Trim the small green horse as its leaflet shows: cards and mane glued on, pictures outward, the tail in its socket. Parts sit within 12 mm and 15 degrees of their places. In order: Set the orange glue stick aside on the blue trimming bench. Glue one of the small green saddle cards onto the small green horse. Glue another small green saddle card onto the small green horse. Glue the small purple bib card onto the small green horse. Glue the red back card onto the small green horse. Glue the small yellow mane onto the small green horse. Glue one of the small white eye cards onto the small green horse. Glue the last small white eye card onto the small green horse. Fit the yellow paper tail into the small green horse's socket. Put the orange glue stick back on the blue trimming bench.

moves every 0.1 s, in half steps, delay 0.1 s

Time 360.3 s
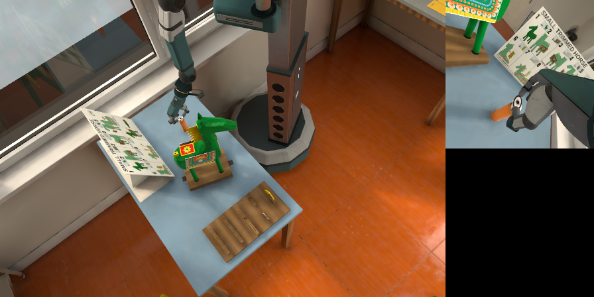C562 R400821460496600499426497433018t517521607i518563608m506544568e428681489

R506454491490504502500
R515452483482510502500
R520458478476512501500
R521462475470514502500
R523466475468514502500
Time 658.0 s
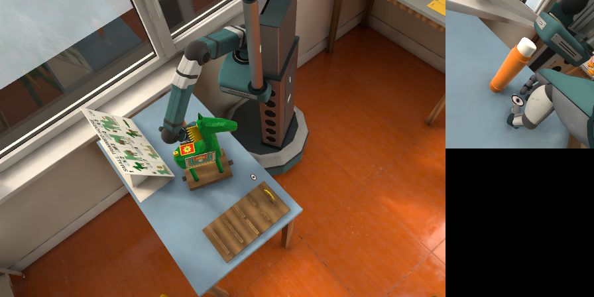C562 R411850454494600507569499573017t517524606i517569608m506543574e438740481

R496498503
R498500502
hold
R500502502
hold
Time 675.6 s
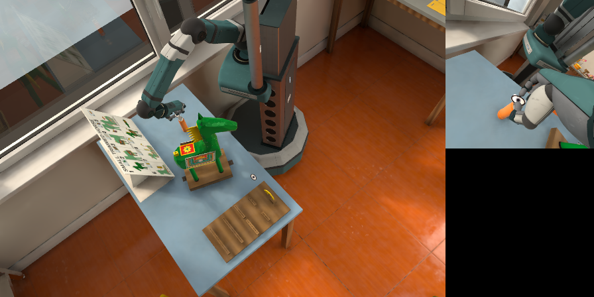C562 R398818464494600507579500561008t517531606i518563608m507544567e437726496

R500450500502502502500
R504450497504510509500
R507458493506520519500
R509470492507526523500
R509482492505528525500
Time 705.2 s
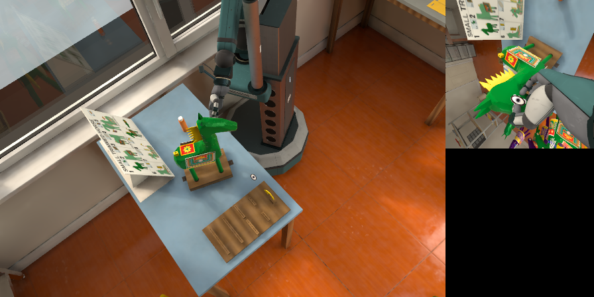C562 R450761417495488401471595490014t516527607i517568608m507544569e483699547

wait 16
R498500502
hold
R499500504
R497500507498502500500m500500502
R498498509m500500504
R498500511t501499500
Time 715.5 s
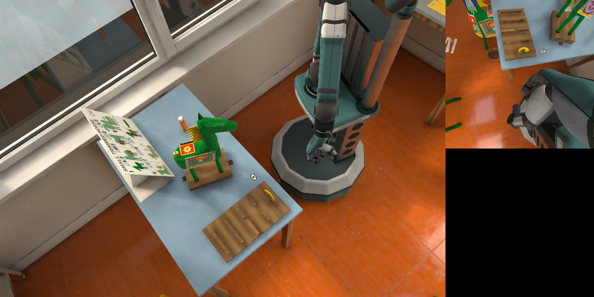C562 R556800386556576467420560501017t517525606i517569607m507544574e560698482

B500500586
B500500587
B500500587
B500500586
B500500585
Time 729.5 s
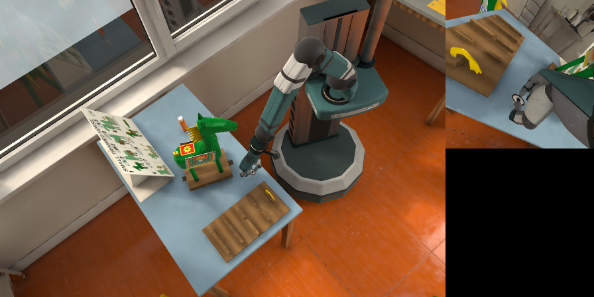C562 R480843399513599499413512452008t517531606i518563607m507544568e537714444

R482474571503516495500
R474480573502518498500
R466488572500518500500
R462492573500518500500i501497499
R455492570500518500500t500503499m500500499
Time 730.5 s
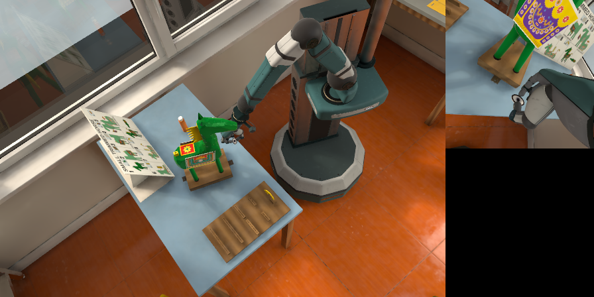C562 R461833435517598496403516484008t517531606i518563608m507544566e536710460

R441476551500514500500i500498499m500500501
R440472547500512502500m500500502
R439468543500510502500
R439468541500510500500
R439470539500510500500
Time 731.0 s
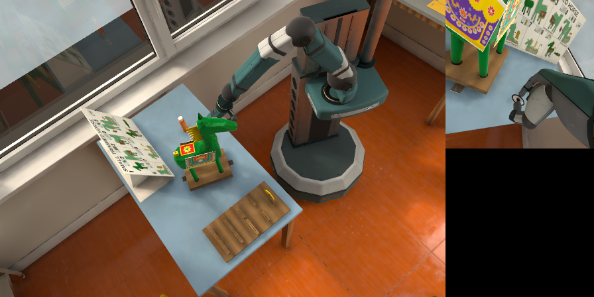C562 R445825447517598494401516496008t517531606i518563608m507544567e532712465

R437470539500508502500
R434470536500506502500
R433472532500506500500
R433476530500506500500
R431480530501506504500
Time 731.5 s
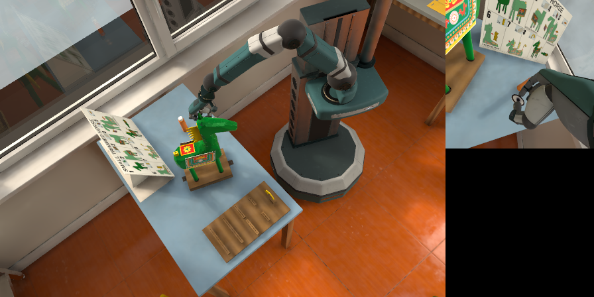C562 R427817456516598493401517503008t517531606i518563608m507544568e525716468

R428484527500506508500
R429490525498506511500
R433502522499504515500
R438512519500504518500i501497498
R452520514499502516500t500503499i501496498m500500499
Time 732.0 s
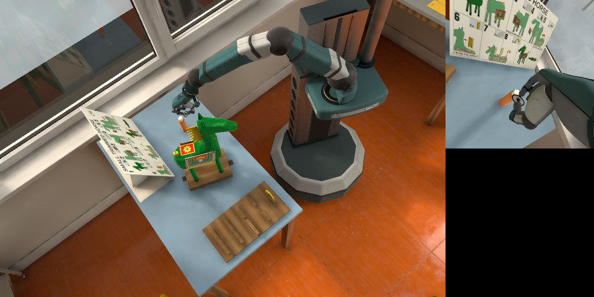C562 R408815463507599492401508508008t517531606i518563608m507544568e515725470

R467524509498502513500
R482524504500502508500m500500498
R494524501t499502499i500497499m500500499
R498514502501500504500m500500501
hold
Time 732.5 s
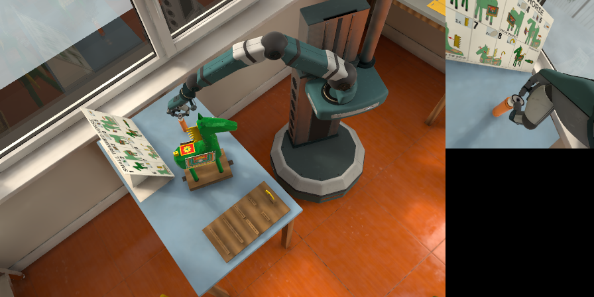C562 R401821465500600492400500509008t517531606i518563608m507544566e510731471

Rt500502499
hold
hold
R499502494
R498504490500500498500
R499504494
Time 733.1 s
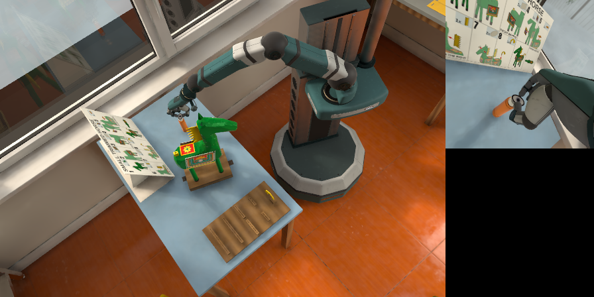C562 R401822464499600492400500509008t517531606i518563608m507544567e510731471

R500504498500500500500
R502504500
hold
R500502500
hold
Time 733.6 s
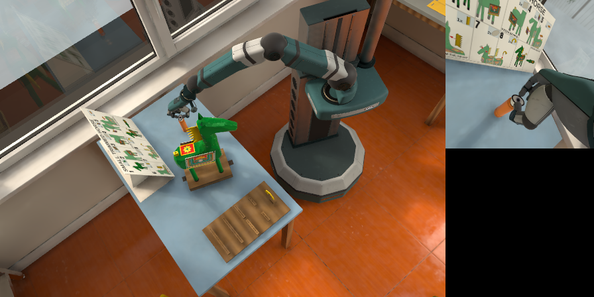C562 R401823463499600492400500509008t517531606i518563608m507544567e510732471

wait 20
R500498500
R500494502
R503494504
R507496507
R508498509
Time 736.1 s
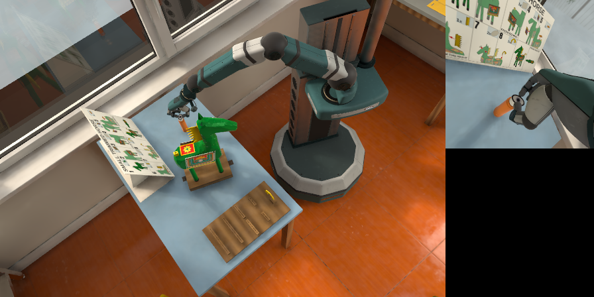C562 R401822464499600492400500509008t517531606i518563608m507544567e510731471

R507500507500502500500
R505502503
R502504502
hold
R500502500
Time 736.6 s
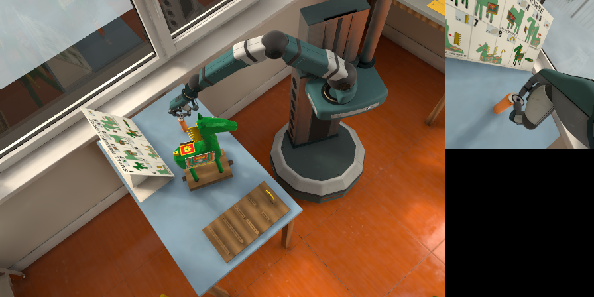C562 R402822465499600492401500510008t517531606i518563608m507544567e511730471

R500502500
hold
hold
hold
hold
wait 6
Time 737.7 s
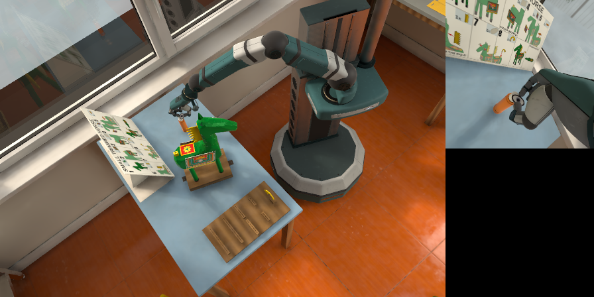C562 R402823465499600492401500510008t517531606i518563608m507544567e511730471

hold
R500502500
hold
hold
hold
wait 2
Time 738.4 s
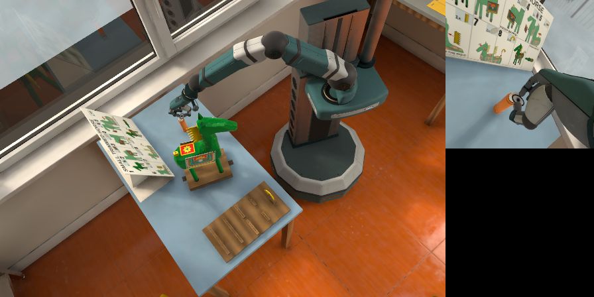C562 R402823465499600492401500510008t517531606i518563608m507544567e510730471

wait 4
R500498500504494499500
R498494498507490496500
R492492500505492497500
R488494500
R485498499
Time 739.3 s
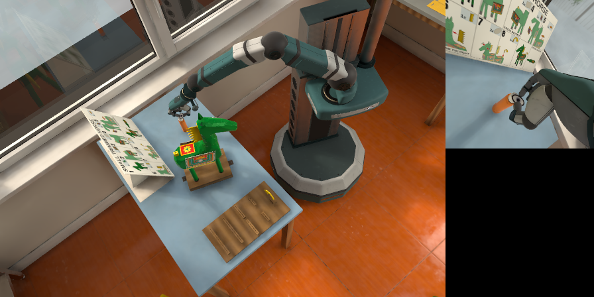C562 R402822465501600495400501505008t517531606i518563608m507544567e510731471

R485502499
R492504500
R498504500
R500504500
R500504500
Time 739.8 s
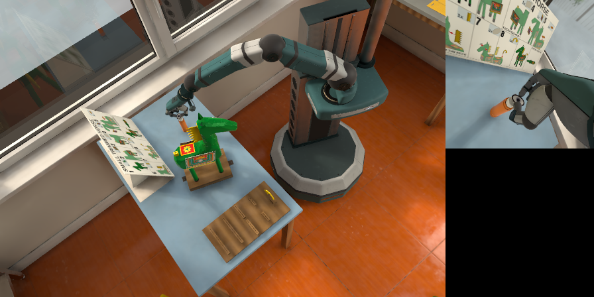C562 R399822465501600495400501505008t517531606i518563608m507544567e508734471

hold
hold
R500502500
hold
hold
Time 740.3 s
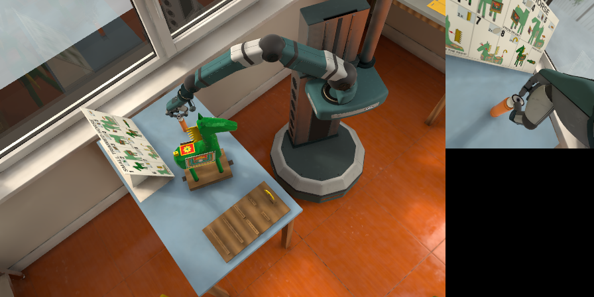C562 R399823465501600495400501505008t517531606i518563608m507544567e508734471

hold
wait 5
R500500500502496502500
R500498500505492503500
R500494498507490503500
R502488498509488502500
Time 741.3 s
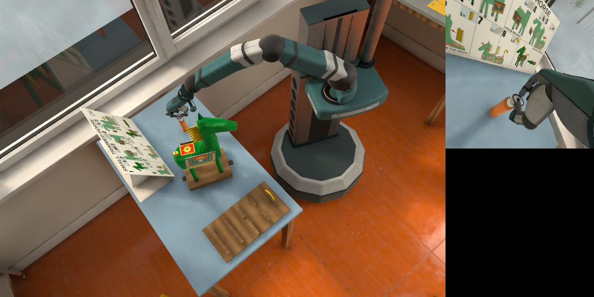C562 R399823465500600497400500502008t517531606i518563608m507544567e508734471

R505474497508488500500
R515462495508490498500
R539464490503494493500
R564476485499500486500
R576484482497502484500
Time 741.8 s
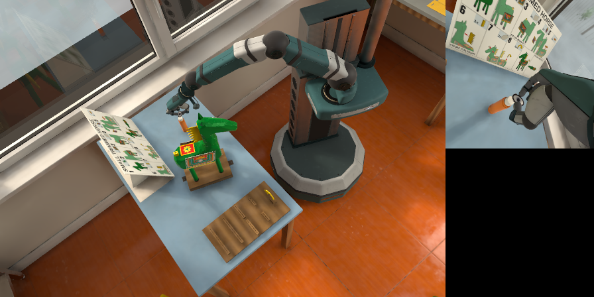C562 R403816464501600503400502493008t517531606i518563608m507544567e512728470

R578490482497502484500
R578494480497502486500t500503499
R580496480498500488500
R582498481498500492500m500500499
R582500479499500494500t501504498i501496498
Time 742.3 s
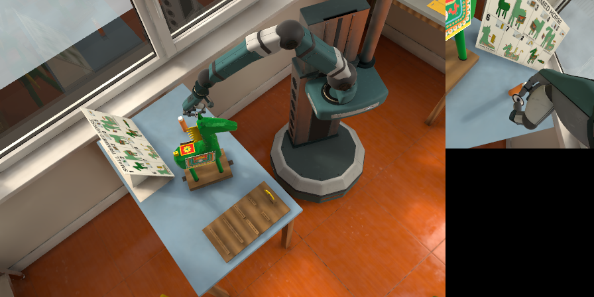C562 R425813459513599501401513494008t517531606i518563608m507544567e524717469

R579502478497498496500m500500498
R579504478
R579506476498498498500t500503499
R578508474498496498500i500497499
R576510472498496498500
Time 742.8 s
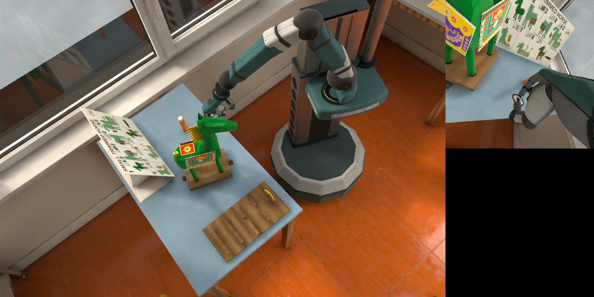C562 R447814453515599499401515492008t518531606i518563608m507544565e539707468

R576512470497496496500m500500501
R576512470497494496500
R572512471498494498500m500500502
R562512475498496498500
R549510480498496498500
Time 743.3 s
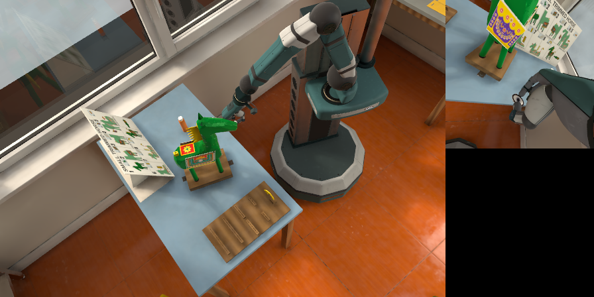C562 R465817447516599498402515488008t517531607i518563608m507544566e552702467

R528506488
hold
hold
hold
hold
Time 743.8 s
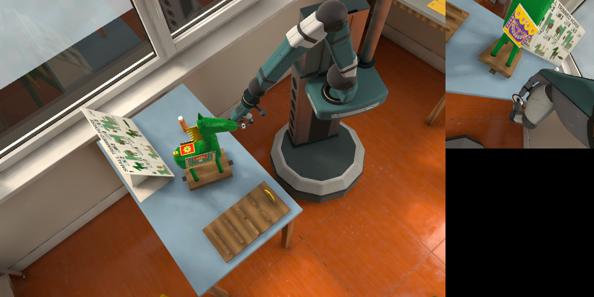C562 R474819443516599497402516486008t517531607i518563608m507544567e555701467

hold
B503500502
B510500506
B521500513
B532501521
B541501527
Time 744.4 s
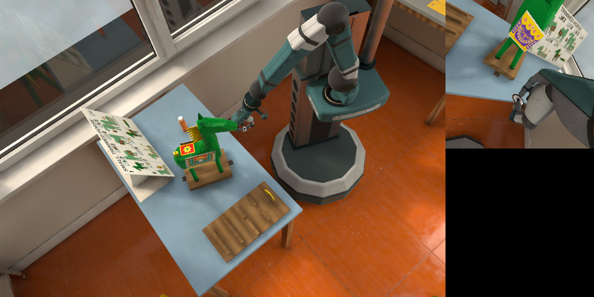C562 R476819437516599497403516484008t517531607i518563608m507544567e557701462

R500500498 B550501531
B557502536
R502500498 B562502540
B564502541
B565503542
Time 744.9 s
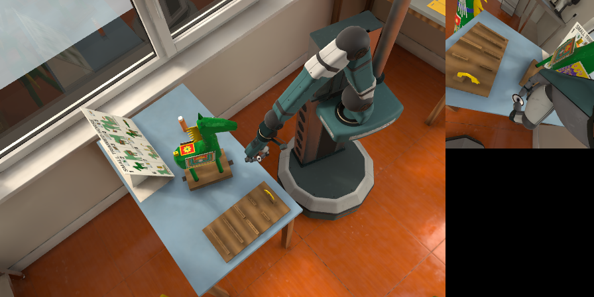C562 R491819398517599500405516471008t517531607i518563608m507544567e568701433

B565503542
B563502538
B558502535
B551502533
B543501527
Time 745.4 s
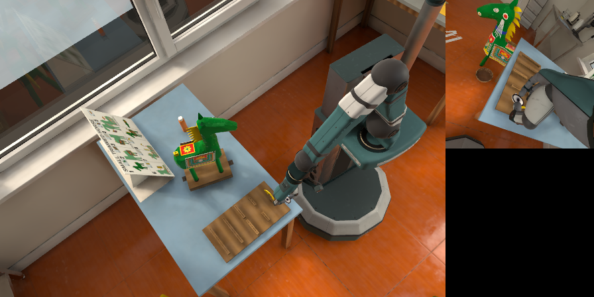C562 R516819353516599502411516457008t517531607i518563608m507544567e587701400

B534501520
B523501515
R498500502 B512501508
B504500499
B504500492
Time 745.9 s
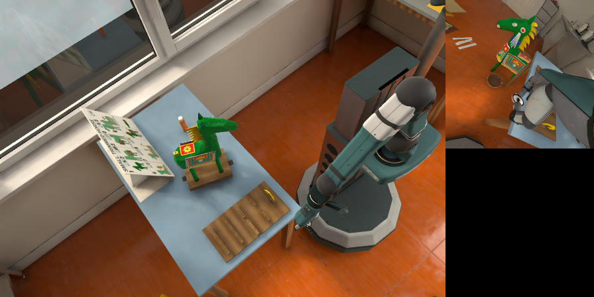C562 R530819334516599504414516451008t517531607i518563608m507544567e597701386

B508500484
B512500475
R500500500 B516500466
B520500459
B524499451
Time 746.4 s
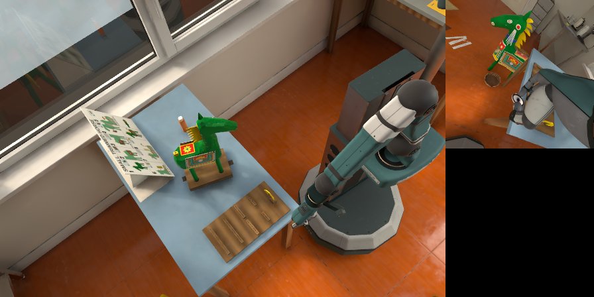C562 R528819336516599502411516457008t517531607i518563608m507544567e598701382

R500500500 B527499443
B530499437
B532498431
B535498425
R498500500 B537497423
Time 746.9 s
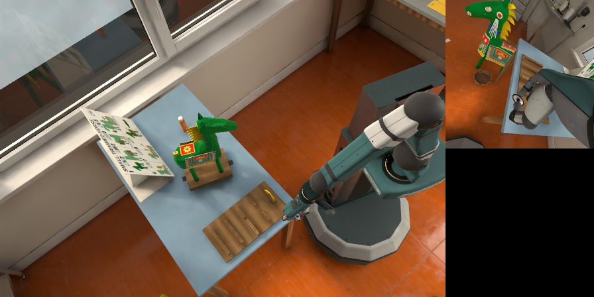C562 R522819340516599499405516475008t517531607i518563608m507544567e600701372

B538497420
B539497419
B540497418
B541497417
B540497418
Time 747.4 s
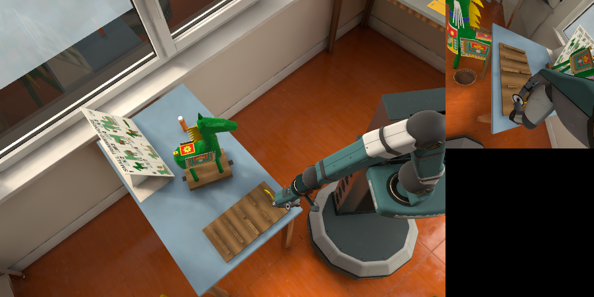C562 R514819350516599494401516504008t517531607i518563608m507544567e597701357

B539497419
R500500502 B538497422
B536497426
R500500500500500500500 B534497431
B532497437
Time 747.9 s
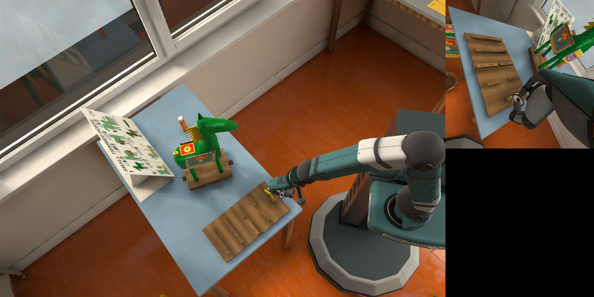C562 R509819363513599490408516536008t517531607i518563608m507544567e591701343

B529498443
B526498450
B522498456
B518499463
B515499472
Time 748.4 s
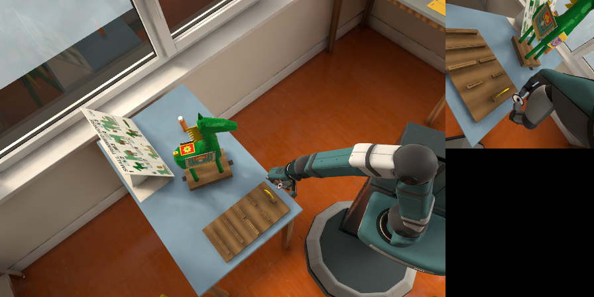C562 R508819372510599487418516555008t517531607i518563608m507544567e584701335

R500500500 B511499479
B506499487
R500500500
hold
hold
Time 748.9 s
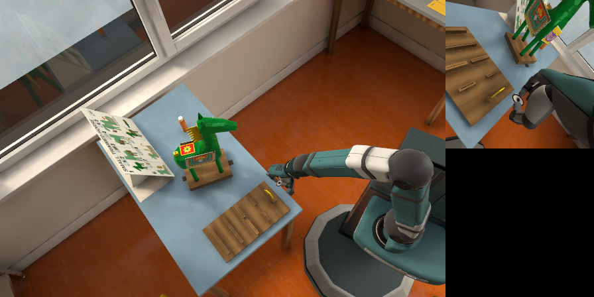C562 R508819374509599486422516560008t517531607i518563608m507544567e581701332

B501500499
B508500495
B521500487
B535499481
B546499476
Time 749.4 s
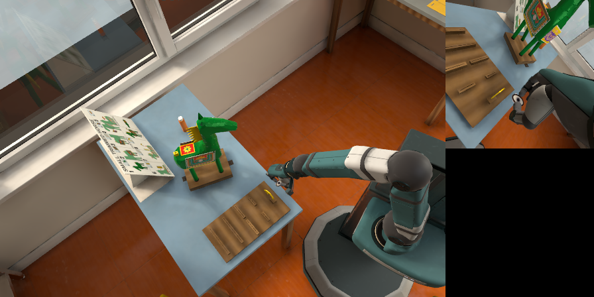C562 R507819374509599486423516562008t517531607i518563608m507544567e579701330

R500500500 B554499472
B559499467
B561498464
B559498464
R500500502 B553499469
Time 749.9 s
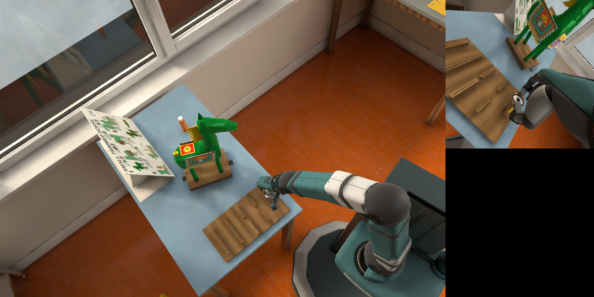C562 R496819362508599485430516570008t517531607i518563608m507544567e562701309

B543499475
B532500480
B519500488
R500500500
hold
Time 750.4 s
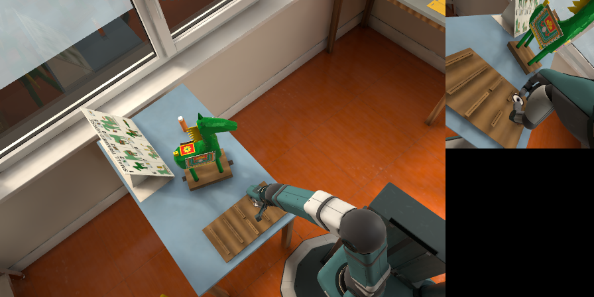C562 R485819354506599485438516577008t517531607i518563608m507544567e547701296

hold
hold
R496496503504494499500 B500500500
R496490509508488498500
R492484512509482496500
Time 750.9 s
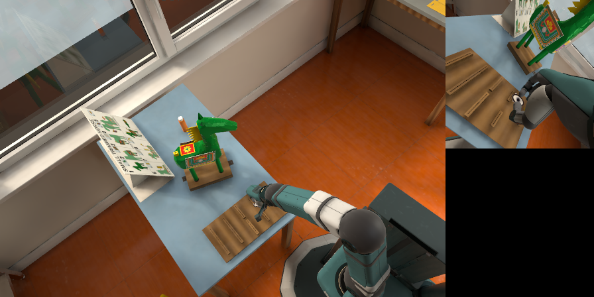C562 R485819354506599485437516576008t517531607i518563608m507544567e547701296

R488482513513478495500
R487480515517474494500
R485476517519470494500
R484474520521468494500
R485474517521468494500
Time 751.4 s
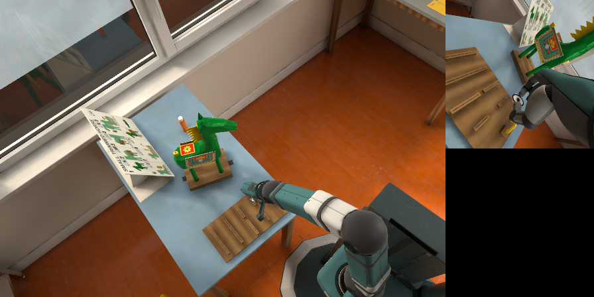C562 R482813359513599502421509561008t517531607i518563608m507544567e548701295

R485474517521470492500
R486474519521470492500
R486474519521470492500
R485474517523470491500
R483474518523470491500
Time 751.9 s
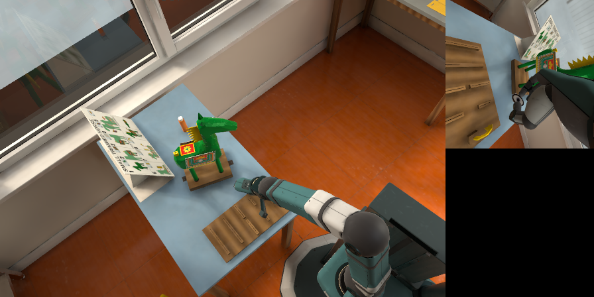C562 R478806365516595526407506537008t517531607i518563608m507544567e549701294

R484474520523472491500
R486474519523472491500
R486474519524472489500
R486474519524472489500
R486474519524472489500
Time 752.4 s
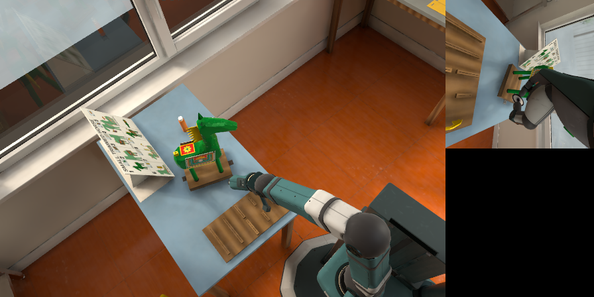C562 R474798371514586550401510511008t517531607i518563608m507544567e549701294

R486474519524474489500
R486474521524474489500
R486474521526474489500
R486474521526474489500
R486474521526474487500
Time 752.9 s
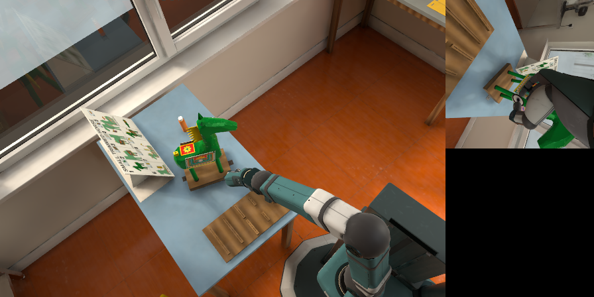C562 R470791378507570571403521489008t517531607i518563608m507544567e549701294

R486474521526476487500
R486472521526476489500
R486472521528476486500
R486474521528476486500
R486474523528478486500
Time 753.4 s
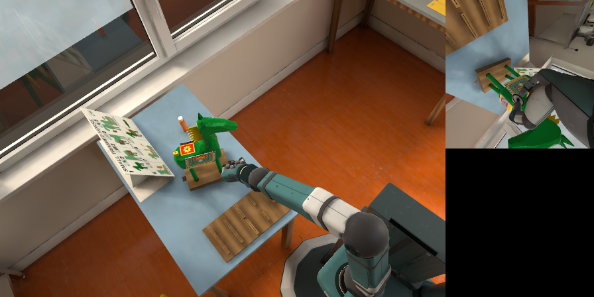C562 R465782384496550587411538474008t517531607i518563608m507544567e548701294

R486472523528478486500
R486472523528480486500
R486472523528480486500
R488472521529480484500
R488472521529480484500
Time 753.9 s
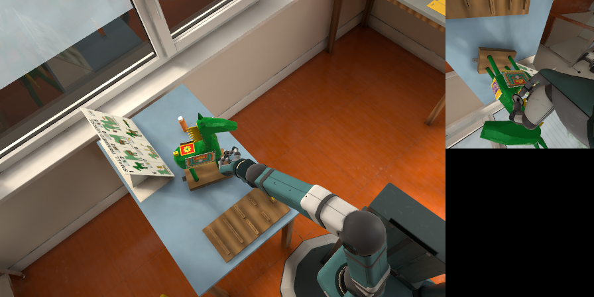C562 R461774391483527595423557470008t517531607i518563608m507544567e547701296

R488472521529482484500
R486472523529482484500
R486474523529484484500
R487476525526486487500
R487478527522490487500
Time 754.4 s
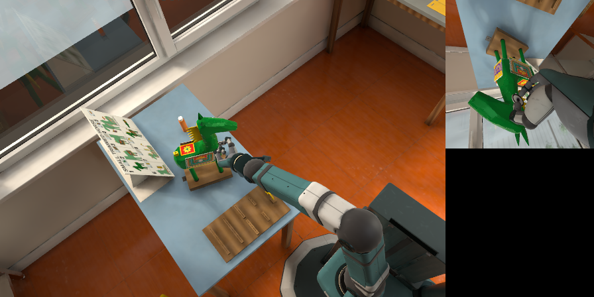C562 R457765397468505595439576476008t517531607i518563608m507544567e546702297

R488484529514494491500
R490492529509498494500
R491494524505500497500
R494498520
hold
